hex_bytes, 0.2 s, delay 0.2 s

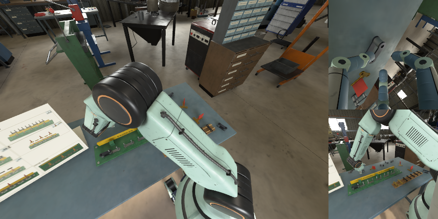R -335 586 405, -18 70 69, -18 -71 68, 37, tips 0 -27 147, 23 13 147, -23 13 146. Base. Head -28 52. Camera 643, 0 79 62, 100 0 0

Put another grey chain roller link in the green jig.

7FB8298139A87DD82EBC2800800800800800800800800800800800800800800
